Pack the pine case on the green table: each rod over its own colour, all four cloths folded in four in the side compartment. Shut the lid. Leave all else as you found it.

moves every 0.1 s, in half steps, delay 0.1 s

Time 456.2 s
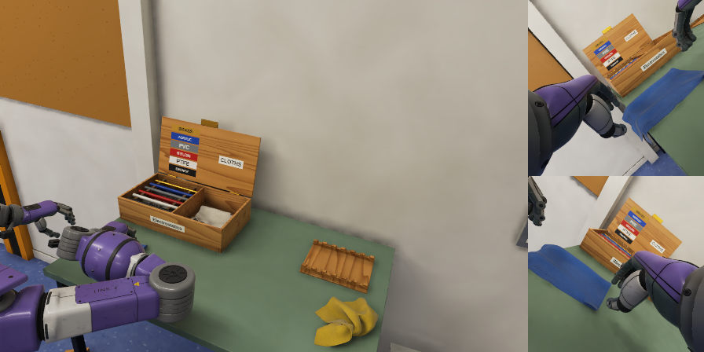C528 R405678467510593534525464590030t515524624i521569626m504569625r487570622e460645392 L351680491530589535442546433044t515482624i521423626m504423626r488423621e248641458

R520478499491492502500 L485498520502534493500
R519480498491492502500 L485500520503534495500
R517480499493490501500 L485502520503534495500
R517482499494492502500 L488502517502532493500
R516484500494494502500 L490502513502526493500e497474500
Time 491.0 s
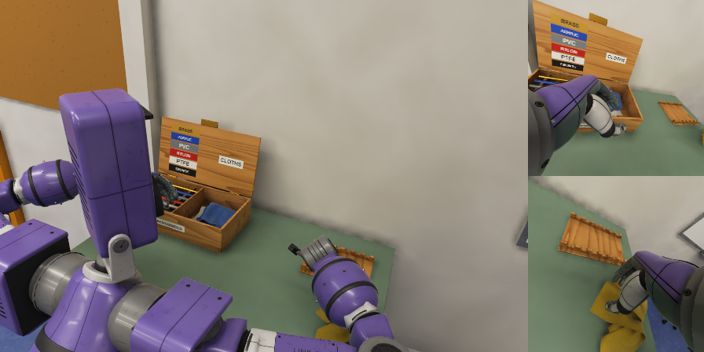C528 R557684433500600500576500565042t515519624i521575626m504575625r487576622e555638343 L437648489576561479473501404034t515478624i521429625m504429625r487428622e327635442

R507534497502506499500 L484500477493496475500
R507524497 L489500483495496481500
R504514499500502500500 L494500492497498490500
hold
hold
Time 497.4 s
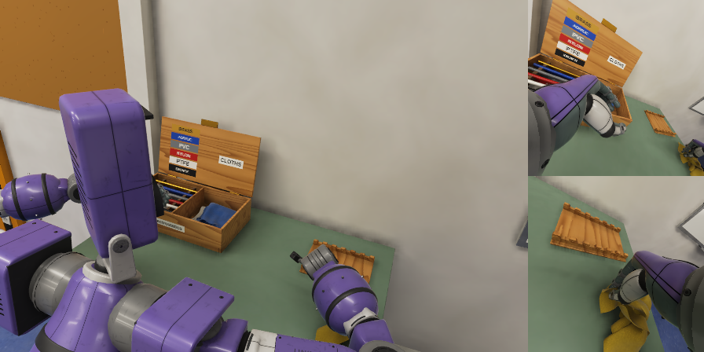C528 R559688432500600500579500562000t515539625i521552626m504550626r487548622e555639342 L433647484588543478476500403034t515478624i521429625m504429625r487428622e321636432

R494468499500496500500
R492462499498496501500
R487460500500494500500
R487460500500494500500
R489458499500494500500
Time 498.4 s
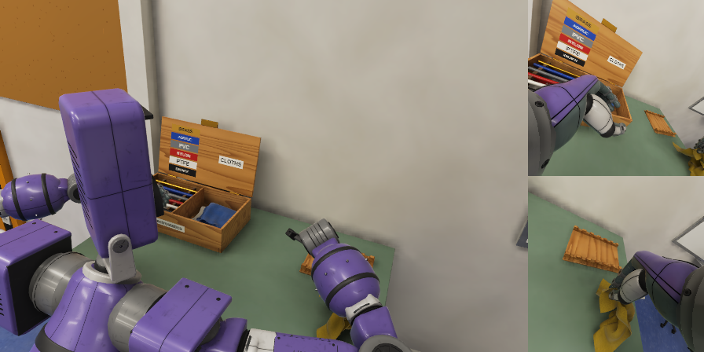C528 R554669432500600500573500568000t515539625i521552626m504550626r487548622e555636343 L433647484588543478476500403034t515478624i521429625m504429625r487428622e321636432

hold
hold
hold
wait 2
R497488500502498499500
R493472501502496499500
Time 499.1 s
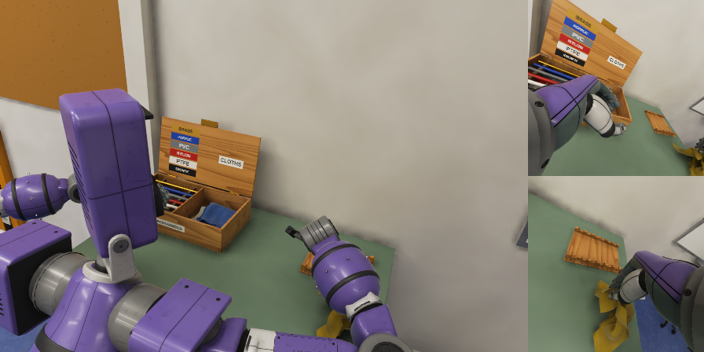C528 R553668432500600500573501569000t515539625i521552626m504550626r487548622e555635344 L433647484588543478476500403034t515478624i521429625m504429625r487428622e321636432

R487456500502494499500
R483446501502494499500
R483440501502492499500
R484440503502492499500
R481440502500490497500e501478517 Le500502500
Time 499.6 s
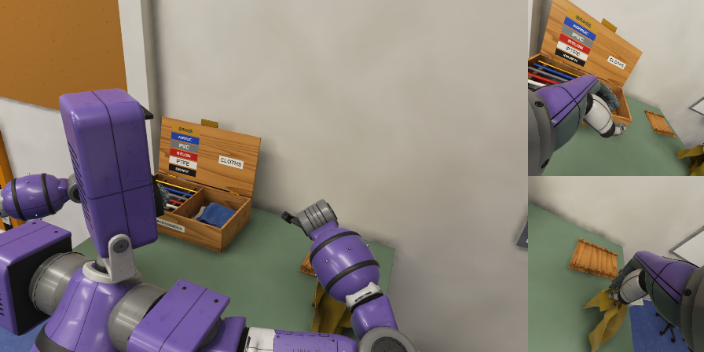C528 R550654432501600502568498573000t515539625i521552626m504550626r487548622e556633346 L433647484588543478476500403034t515478624i521429625m504429625r487428622e321636432

R480440503500490497500
R475440504502490499500
R472444507502492499500
R470448511503490497500
R467448514503490497500
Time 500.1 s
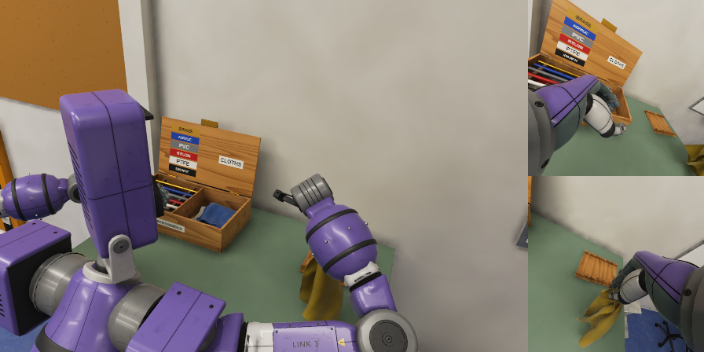C528 R543639434503600503562496579000t515539625i521552626m504550626r487548622e556628352 L433647484588543478476500403034t515478624i521429625m504429625r487428622e321636432

R466448515503490497500
R463452514502488499500
R461454516502488499500
R460454517504488499500e491470533
R461456519504490499500e489470532
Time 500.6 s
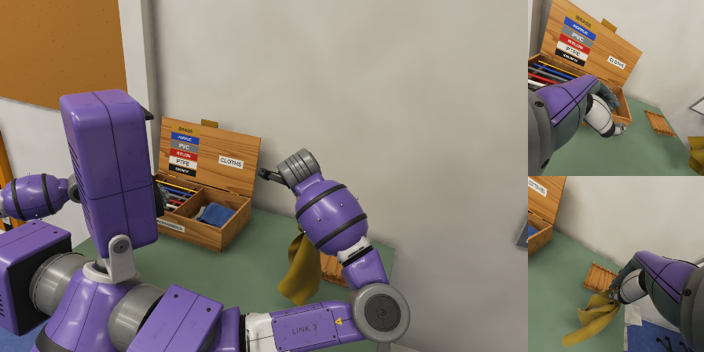C528 R533626438504600506553493585000t515539625i521552626m504550626r487548622e554622362 L433647484588543479476500403034t515478624i521429625m504429625r487428622e321636432

R459458520503488497500e488470536
R456464522503488497500
R454466526504488499500
R451472529503488500500
R450478530502488499500
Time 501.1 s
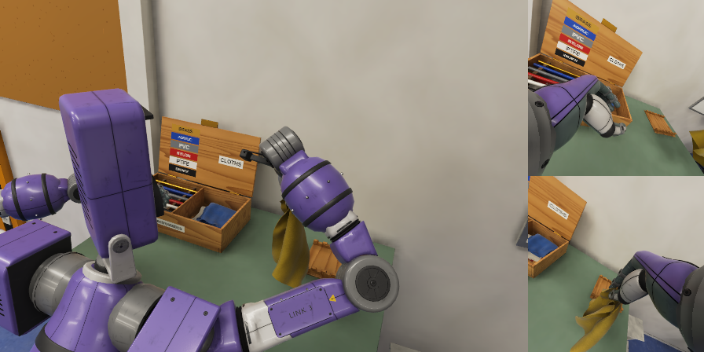C528 R522615444505599510543489590000t515539625i521552626m504550626r487548622e551614371 L433648484588543479476500403034t515478624i521429625m504429625r487428622e321636432

R449484533502488499500
R451486534503488500500
R451488534503486500500
R449488536503486500500e478482536
R449490536502488499500e475480536
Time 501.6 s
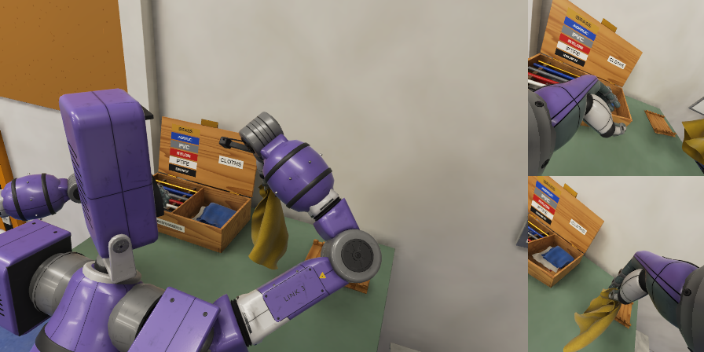C528 R508611453504599512532487594000t515539625i521552626m504550626r487548622e546610383 L433648484588543479476500403034t515478624i521429625m504429625r487428622e321636432

R451490532502490499500e475484536
R460492527503490500500e480490529
R472494520503492500500
R485496510
hold
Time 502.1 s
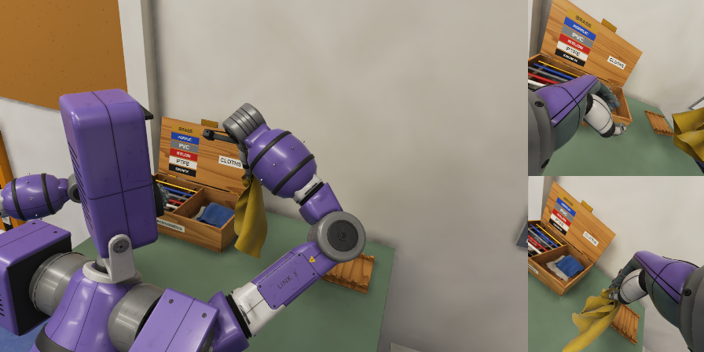C528 R497609461504599514524486596000t515539625i521552626m504550626r487548622e540606391 L433647484588543479476500403034t515478624i521429625m504429625r487428622e321636432

R500500500
hold
hold
hold
hold
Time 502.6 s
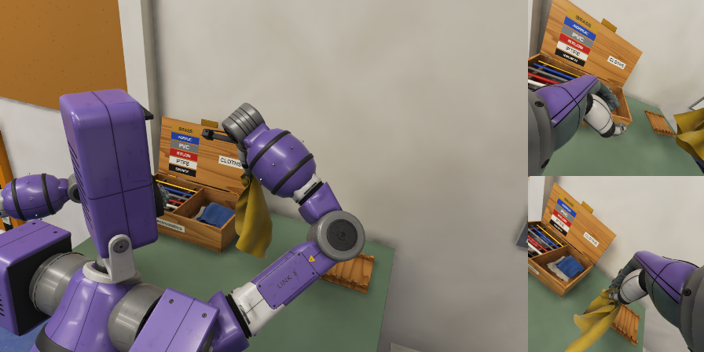C528 R497608461504599514524486596000t515539625i521552626m504550626r487548622e540606392 L433648484588543478476500403034t515478624i521429625m504429625r487428622e321636432

B499502500
B498505500
B497508500
B496512500
B495516500
